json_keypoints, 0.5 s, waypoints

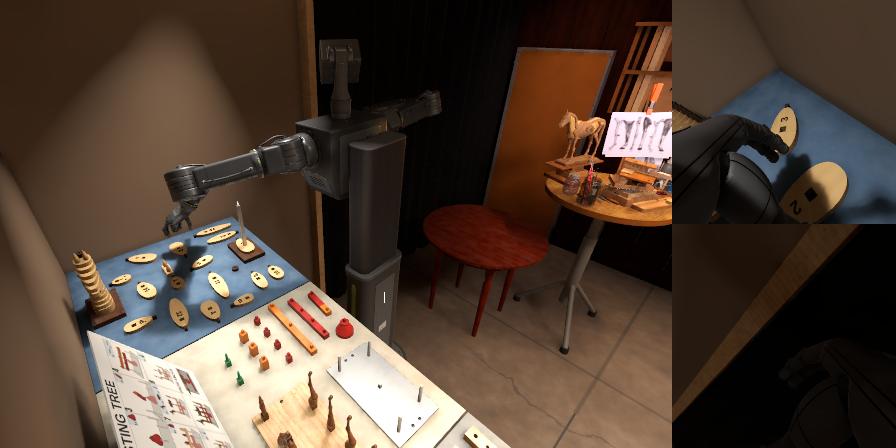R 403 -398 232, 0 0 -100, 98 20 0, 65, tips 12 0 104, 20 78 105, 6 78 106, -8 34 56, -18 33 50. L 519 437 92, 21 -6 -98, -21 -98 1, 69, tips 13 2 104, 20 -80 106, 5 -80 105, -8 -34 56, -18 -33 50. Base. Camera -743 819 789, 61 -61 -51, -71 -70 -2
{"right": {"points": [402.7, -398.3, 352.4, 361.2, -406.7, 232.3, 444.6, -389.9, 232.5], "thumb": [12.2, 0.4, 104.1], "index": [19.8, 77.9, 105.1], "middle": [5.6, 78.3, 105.6], "ring": [-8.2, 34.0, 55.7], "little": [-17.6, 33.0, 49.9]}, "left": {"points": [492.9, 444.4, 209.0, 509.1, 393.8, 92.5, 528.1, 481.0, 91.5], "thumb": [12.7, 1.8, 104.3], "index": [19.8, -80.1, 105.6], "middle": [5.4, -80.0, 105.2], "ring": [-8.2, -33.6, 55.6], "little": [-18.1, -32.8, 49.7]}, "base": [0.0, 0.0, 0.000]}

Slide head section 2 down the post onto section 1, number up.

{"right": {"points": [402.6, -398.3, 352.6, 361.1, -406.7, 232.5, 444.8, -389.8, 232.7], "thumb": [12.3, 0.4, 104.1], "middle": [5.6, 78.4, 105.5], "ring": [-8.2, 34.1, 55.7], "little": [-17.4, 32.9, 50.0]}, "left": {"points": [492.5, 458.6, 146.2, 519.2, 412.6, 29.7, 523.1, 501.7, 29.6], "thumb": [12.8, 1.9, 104.2], "index": [19.7, -79.8, 105.5], "middle": [5.4, -80.6, 105.2], "ring": [-9.0, -33.7, 55.6], "little": [-18.0, -32.8, 49.6]}, "base": [-0.1, 0.0, 0.000]}
